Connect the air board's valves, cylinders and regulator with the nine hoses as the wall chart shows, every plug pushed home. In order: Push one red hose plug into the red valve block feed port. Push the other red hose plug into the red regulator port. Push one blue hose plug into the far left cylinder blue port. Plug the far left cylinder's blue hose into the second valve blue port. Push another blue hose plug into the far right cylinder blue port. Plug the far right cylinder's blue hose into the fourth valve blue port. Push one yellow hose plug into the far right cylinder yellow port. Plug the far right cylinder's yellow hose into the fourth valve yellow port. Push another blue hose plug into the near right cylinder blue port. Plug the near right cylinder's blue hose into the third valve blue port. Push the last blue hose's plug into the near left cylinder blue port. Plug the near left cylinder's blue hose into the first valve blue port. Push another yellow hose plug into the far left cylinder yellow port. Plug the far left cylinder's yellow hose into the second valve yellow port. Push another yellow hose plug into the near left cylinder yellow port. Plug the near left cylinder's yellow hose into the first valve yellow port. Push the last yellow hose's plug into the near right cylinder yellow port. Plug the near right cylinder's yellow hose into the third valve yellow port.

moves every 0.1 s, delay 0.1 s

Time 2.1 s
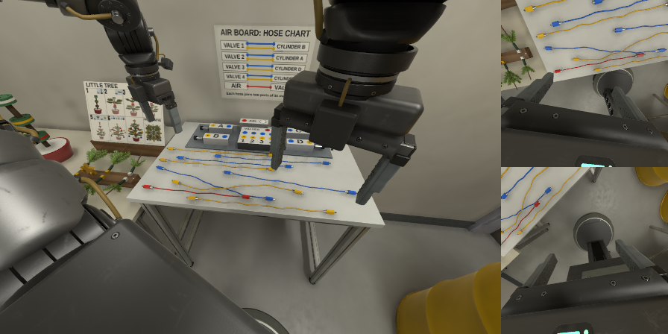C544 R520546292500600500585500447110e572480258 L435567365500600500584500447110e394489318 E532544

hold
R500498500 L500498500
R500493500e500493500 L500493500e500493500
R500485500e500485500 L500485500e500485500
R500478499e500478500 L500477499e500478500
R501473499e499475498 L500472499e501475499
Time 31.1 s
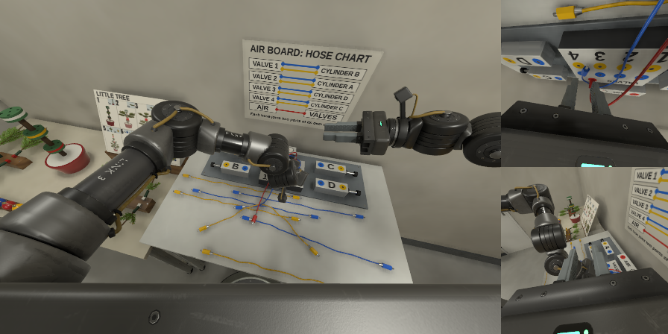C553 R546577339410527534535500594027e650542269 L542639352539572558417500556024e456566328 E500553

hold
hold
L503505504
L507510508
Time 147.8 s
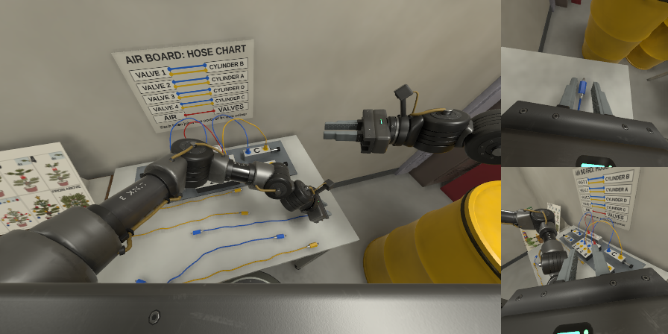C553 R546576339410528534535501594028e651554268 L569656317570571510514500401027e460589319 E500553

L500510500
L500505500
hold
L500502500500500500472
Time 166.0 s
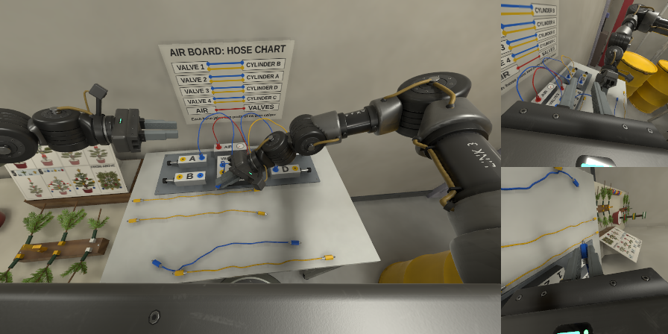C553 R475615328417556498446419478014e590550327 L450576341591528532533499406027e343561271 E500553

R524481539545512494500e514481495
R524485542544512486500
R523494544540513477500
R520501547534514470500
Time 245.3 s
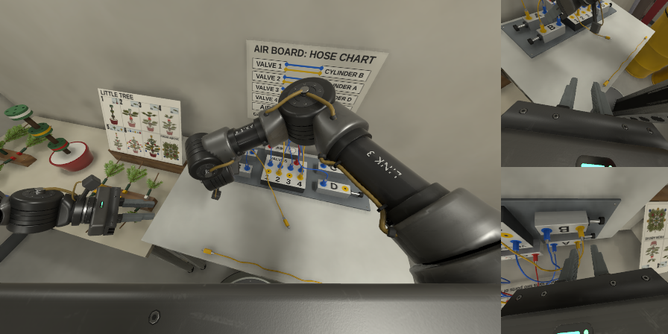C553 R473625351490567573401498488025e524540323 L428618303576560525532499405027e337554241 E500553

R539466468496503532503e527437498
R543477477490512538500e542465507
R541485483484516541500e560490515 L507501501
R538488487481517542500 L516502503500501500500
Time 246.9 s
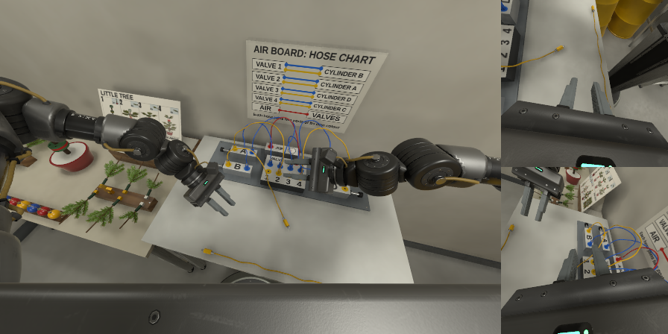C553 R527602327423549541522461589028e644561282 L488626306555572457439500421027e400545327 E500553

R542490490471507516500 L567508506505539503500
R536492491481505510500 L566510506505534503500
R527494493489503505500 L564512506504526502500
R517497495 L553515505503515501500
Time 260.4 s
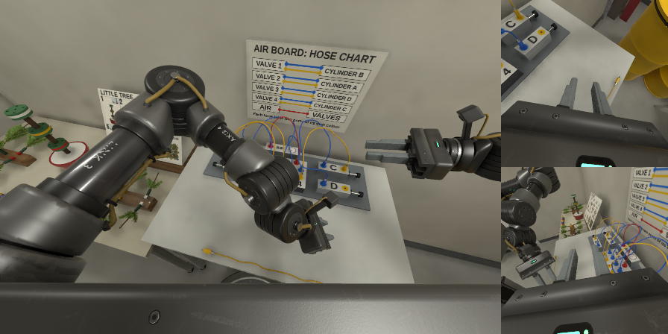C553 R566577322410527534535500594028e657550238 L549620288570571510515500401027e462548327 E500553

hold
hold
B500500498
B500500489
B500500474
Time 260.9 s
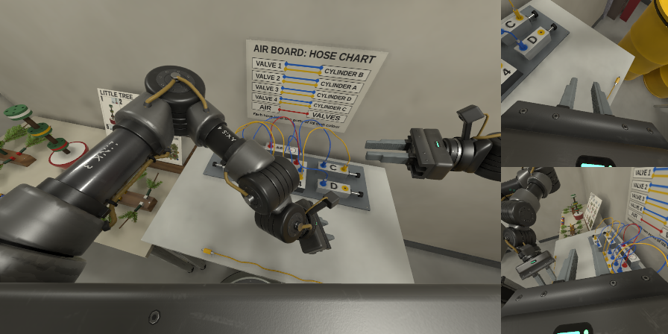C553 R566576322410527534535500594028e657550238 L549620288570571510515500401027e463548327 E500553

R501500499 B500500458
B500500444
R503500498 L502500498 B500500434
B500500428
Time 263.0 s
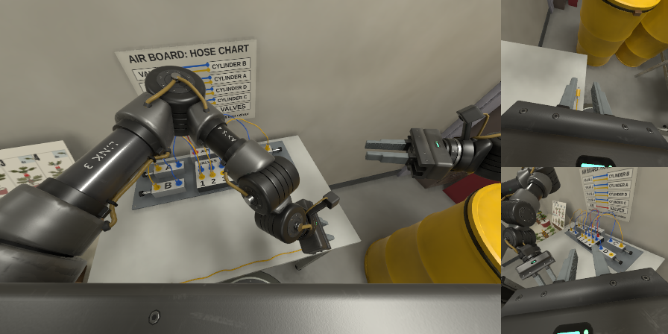C553 R566577322410527534535500594028e657550238 L549620288570571510515500401027e463549327 E500553

L500530498500494500500
L500534499501493499500
L500533499
L500528499
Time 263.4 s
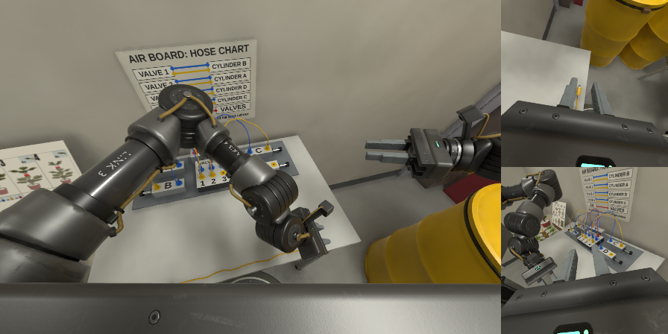C553 R566577322410527534535500594028e656550239 L549631287569571516522500403027e464562326 E500553

L500520500500499500500e490531499
L499514499e490528498
L499510500
L500506500
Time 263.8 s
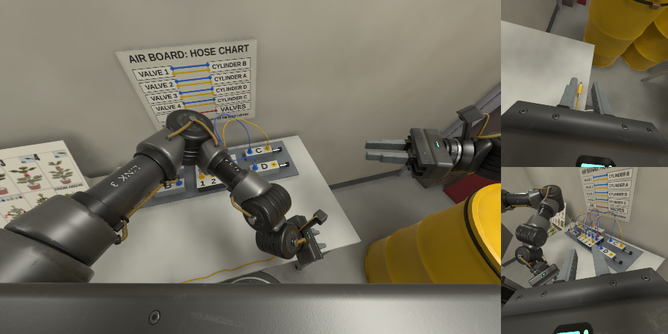C553 R566576322410527534535500594028e657550238 L549639287569571517524500403027e461572325 E500553

hold
hold
hold
L501508500
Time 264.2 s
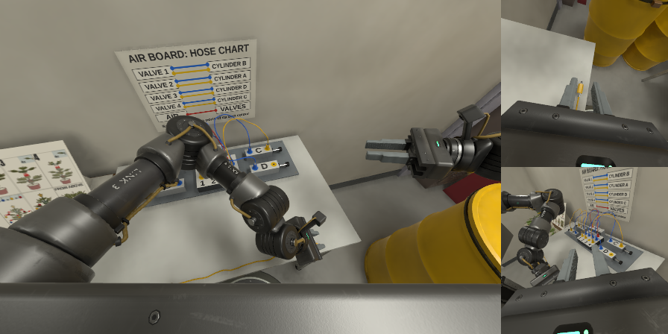C553 R566576322410527534535500594028e656550239 L549640287569571517524500403027e461573325 E500553

L502518500
L502528501500501500500
L503531501
L502531501
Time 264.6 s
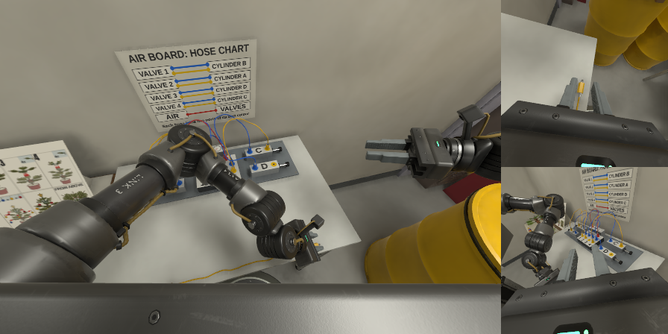C553 R566576322410527534535500594028e656550238 L551649287569571516523500403027e458582323 E500553

L502527500e488531490
L501521500
L501517500
L500511500
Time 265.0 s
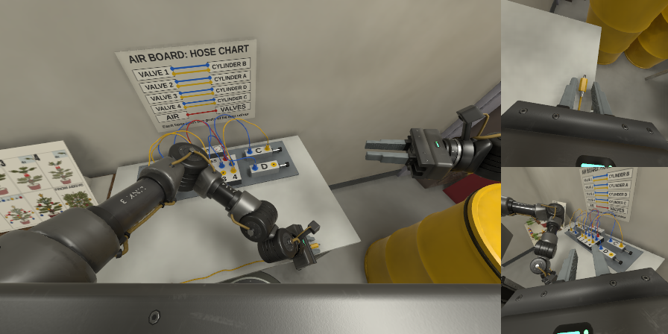C553 R566577322410527534535500594028e657550239 L551658287569571516523500403027e455591320 E500553

L500506500
hold
L500501500500500500472
hold
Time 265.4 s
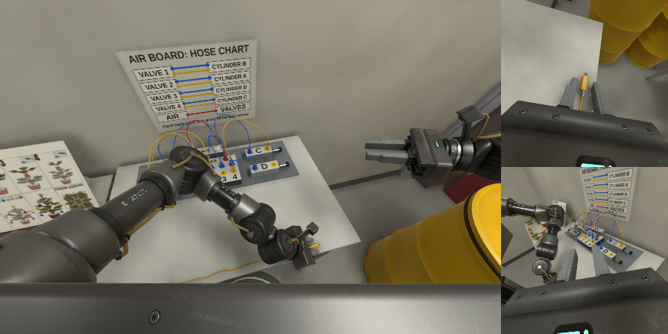C553 R566577322410527534535500594028e656550239 L551660287569571516523500403024e455592319 E500553

hold
hold
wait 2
L501490501
L504477502
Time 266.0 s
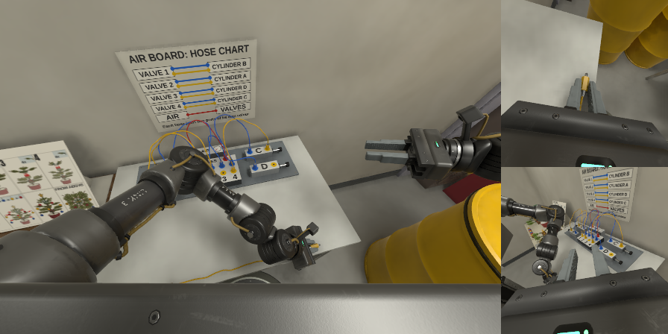C553 R566577322410527534535500594028e657550239 L551660287569571516523500403013e455592320 E500553

L511461503503502501500e517472508
L520455506509505502500e530464506
L534460511520511506500e542474496
L542470518530516511500e546490486
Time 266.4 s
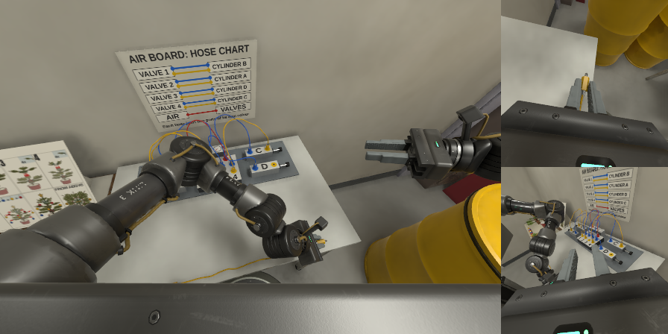C553 R566577322410527534535500594028e657550238 L557646289569570518518508402013e464582321 E500553

L529477530536519515500e533499486
L506479540537520518500e516494495
L482481545537520521500e505483504
L470481543536520523500
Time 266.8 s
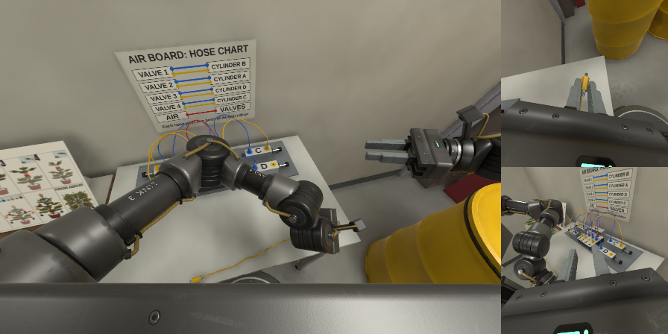C553 R566577322410527534535500594028e656550239 L564637301561571534488551415013e472578319 E500553

L464482540534520526500e509452509
L463483538531520528500e510443506
L462483538529520531500e512435503
L461484538527519533500e512440498
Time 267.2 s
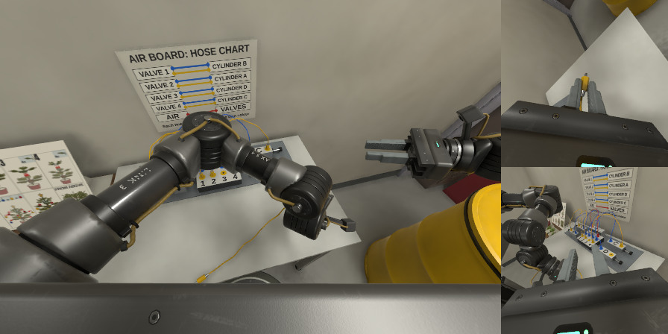C553 R566577322410527534535500594028e656550239 L552630316549571551448571452013e475558322 E500553

L460485538524519535500
L460486540522519537500e502458497
L461487541518519539500e499459497
L462489545515518539500e499462496
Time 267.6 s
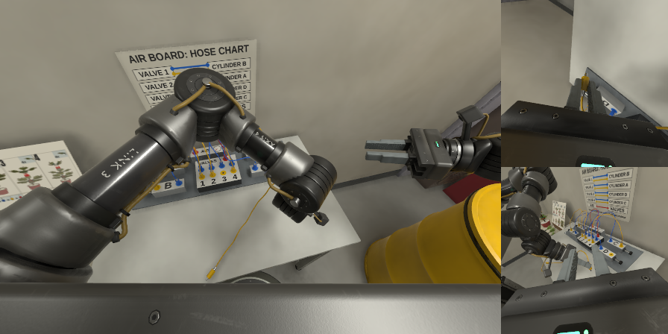C553 R566576322410527534535500594028e657550239 L537624331531571563412547491013e477541321 E500553

L464495552510512535500e496477499
L468504559507505529500e494494502
L478518560503499519500e497513504
L490530554501495508500e495533507
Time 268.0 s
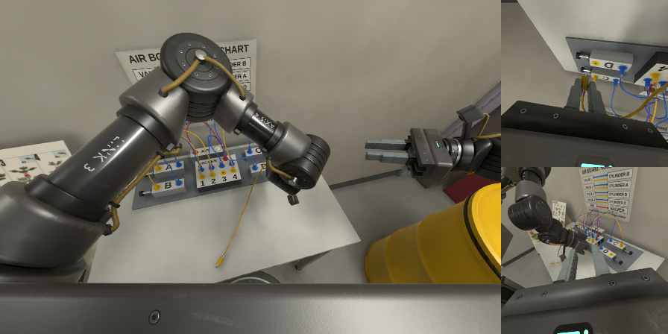C553 R566576322410527534535500594028e656550239 L524623352509571570400504508013e475537321 E500553

L498536541500495502500e493545508
L500535526e489547508
L500528514e489539505
L500522506e491530503
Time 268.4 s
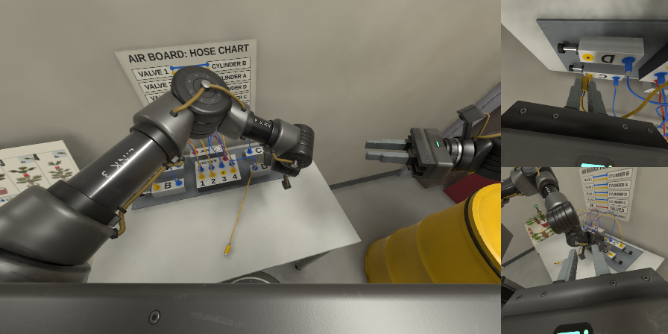C553 R566576322410527534535500594028e656550238 L523636367501571570400499503013e471553323 E500553

L500514503e492523502
L501509501e494515502
hold
hold
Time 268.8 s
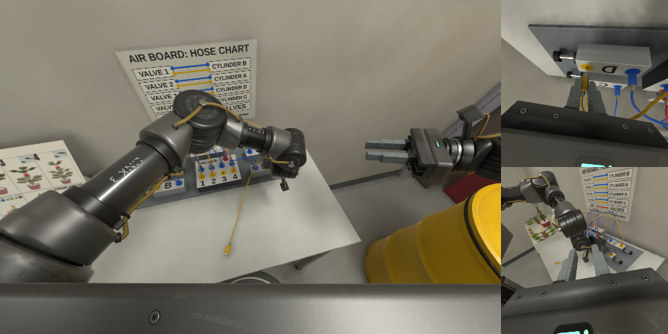C553 R566576322410527534535500594028e657550238 L523641368502571570400500503013e469559324 E500553

hold
hold
L500502500
L500503500
L500505500
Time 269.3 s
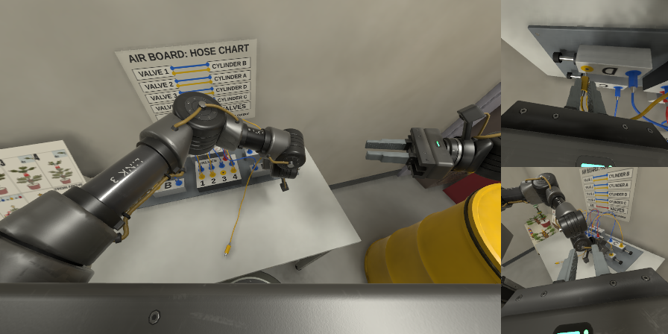C553 R566576322410527534535500594028e656550238 L523642368502571570400500503013e470559324 E500553

L500505500e497509500
L500506500e495511501
L499506500e495513500
L500506500
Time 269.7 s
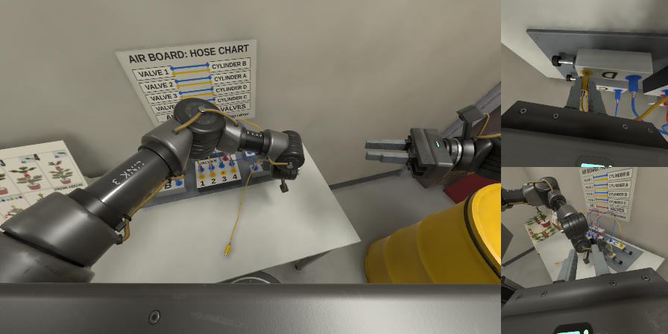C553 R566577322410527534535500594028e657550239 L523644368502571570400500503013e468563324 E500553

L500506500
L500507500
L500509500
L500510500
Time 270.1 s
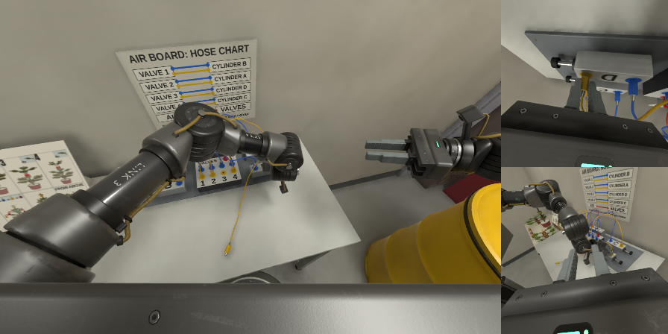C553 R566576322410527534535500594028e657550239 L523645369502570571400500503013e468565324 E500553

L500511500e498510499
L500510500e496512499
L500501501499500500500e500497501
Le502495500
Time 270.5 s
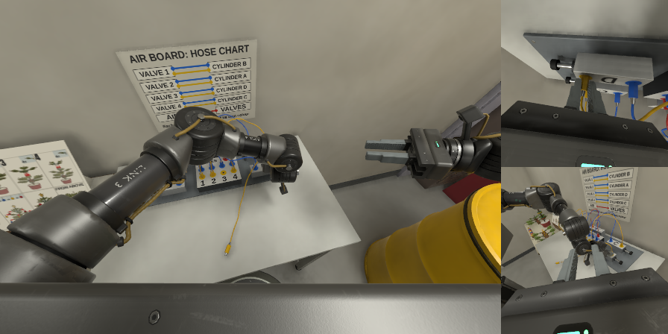C553 R566576322410527534535500594028e657550239 L523646369502570572400500503013e468567324 E500553

L500501500
hold
hold
hold
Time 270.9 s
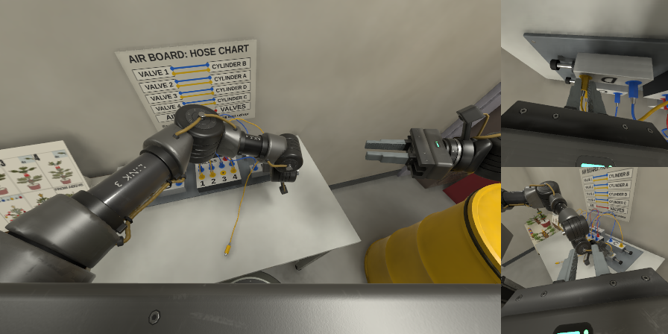C553 R566576322410527534535500594028e657550239 L523646368502570571400500503013e468566324 E500553

L500499500
L500498500
hold
hold
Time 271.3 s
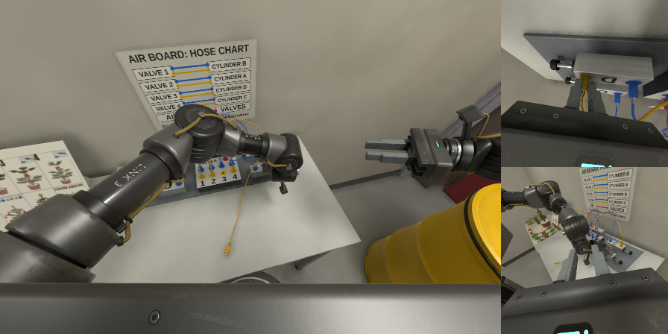C553 R566577322410527534535500594028e656550238 L523646368502571570400500503013e468565324 E500553

hold
L500498500500500500515
L500498500500500500511
hold
L500500499
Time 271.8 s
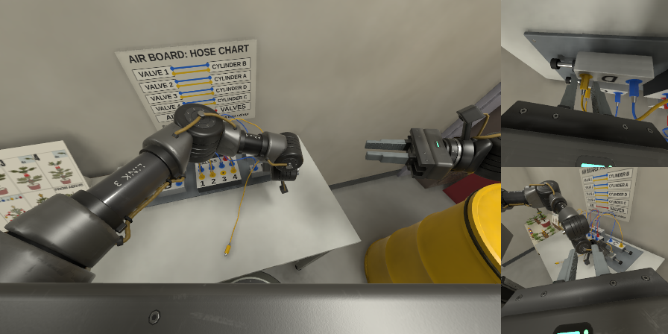C553 R566577322410527534535500594028e656550239 L523646368502571570400500503026e468565324 E500553

L500495496
L500487489
R496502499 L500474479501501500500e502484502
R489506496500499500500 L500463469501502500500e509467500
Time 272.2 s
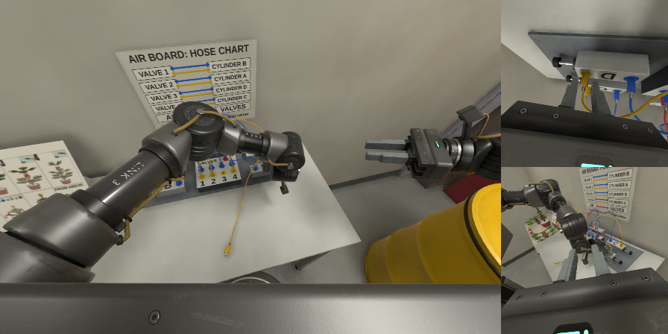C553 R566577322410527534535500594028e656550238 L523641364502571570400500503024e468562324 E500553

R478512492500497499500 L500453460502506499500e513445498
R469516489500494498500 L500446455503512499500e515425493
R460522486499488496500 L490448454504513492500e505418491
R452526483499481494500 L474455459501507480500e490421491
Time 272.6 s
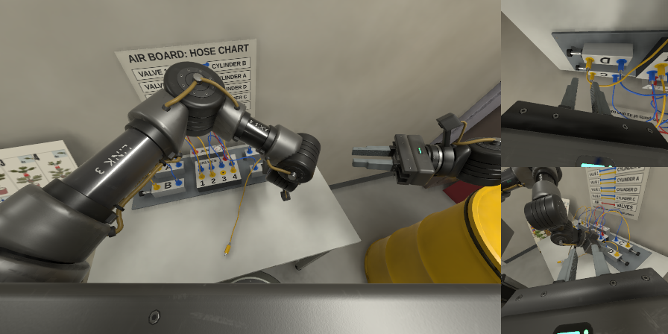C553 R555583318408529527528500596028e656552247 L523621348515567573401504516024e472537323 E500553

R447531480499474492500 L460467468496497469503e470444500
R445532479499468490500 L456477478490488462500e456472509
R446533478500465488500 L458485484485484458500e440493517
R447532478502464488500 L460489487481482457500
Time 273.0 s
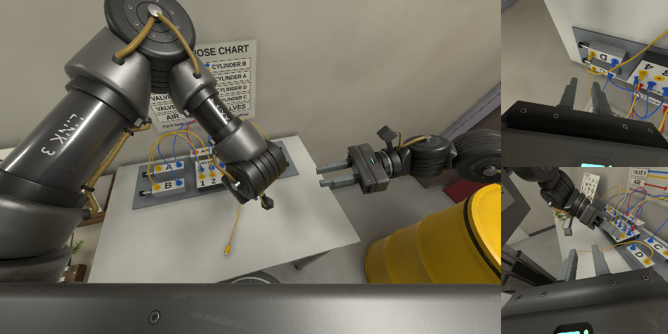C553 R535595310409541489488500599028e647558276 L508611338538561569413549504027e457523325 E500553

R452530479503466489500 L463491488479484460500e395521520
R457527481503470491500 L467492489479486466500e374546513
R461524483504473492500 L469492490480488469500e360574497
R461525483505472492500 L468493491479488469500e357592474
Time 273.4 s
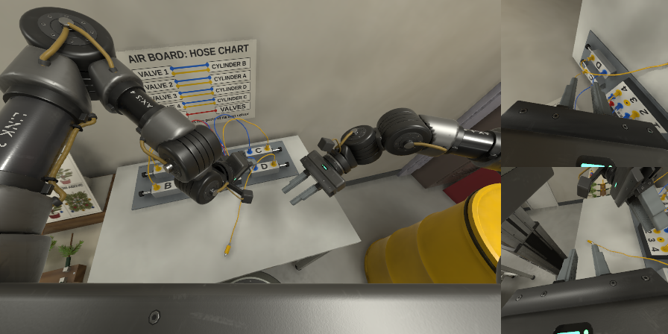C553 R518606303427552456449500586028e627560305 L495608334553558562447580471027e415537330 E500553

R459526483506470492500 L466492491476488469500e371589452
R457528483507469493500 L463490491474488468500e390568436
R455530482509467493500 L462490489470489467500
R454532482509468494500 L461490489466489467500
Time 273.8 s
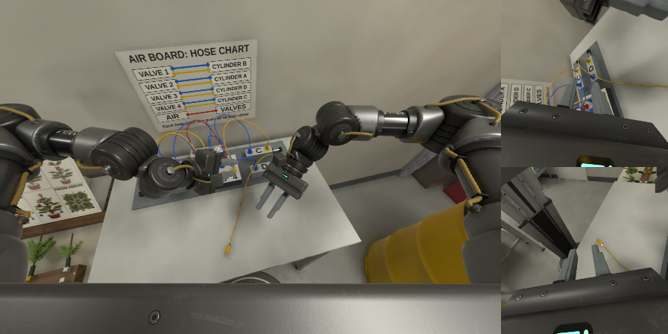C553 R502617297455563437418500558028e594557325 L482605331566554552487577437027e372562310 E500553

R452532483508472496500 L461489489464489468500
R456532485506479497500 L460490489462489470500
R462531487505487499500e433505502 L459491488460489473500
R472528489503494499500 L458490488463490478500
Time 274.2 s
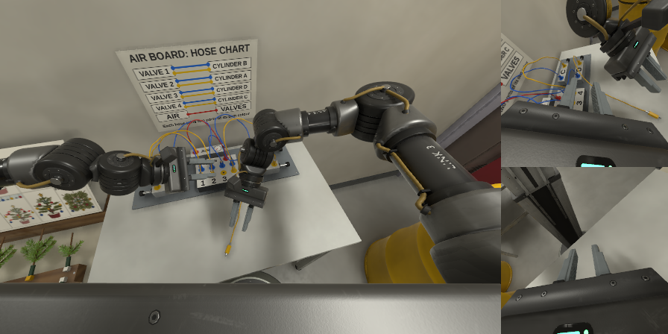C553 R485629291478570432405500530028e560557331 L467601327580547538522534409027e351562285 E500553

R481525491 L459491490470493484500
R489521494 L465493492480496490500
R495517497 L473495495489498494500
R498512498 L482496496
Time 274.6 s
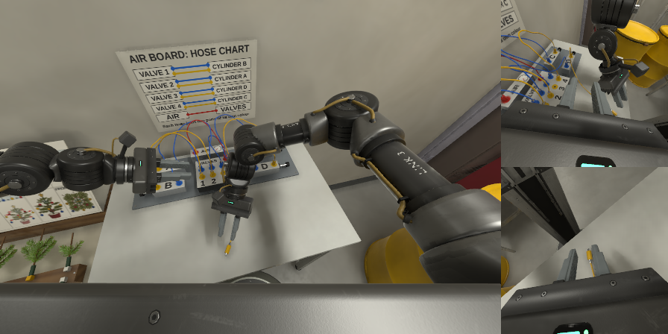C553 R479638288480570432404500529028e552563330 L452599324585545529532501405027e342557268 E500553

R500508499 L489498498498499499500
L494498499
R501502500 L498499499500500500500
hold
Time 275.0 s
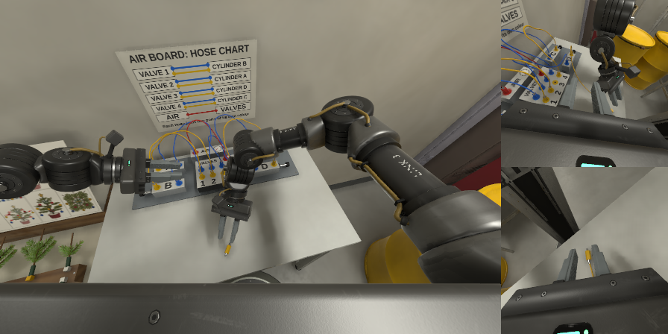C553 R478640288479571432404500529028e551564329 L449598323585544529533499406027e341556264 E500553

hold
hold
R500508498 L500500500
R499517496
R499527495
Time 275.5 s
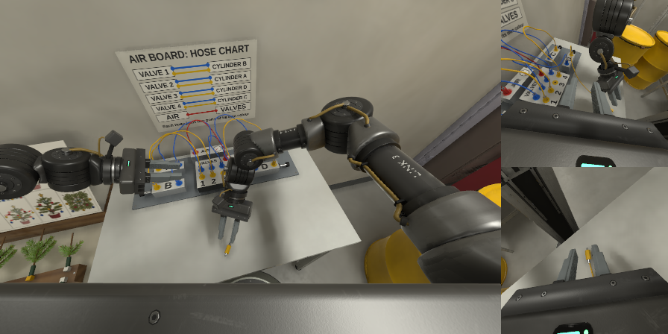C553 R478643288479571432404500529028e551566329 L449598323585544529533499406027e341556264 E500553

R499531496
R499532496500501500500
R499528496
R499522497
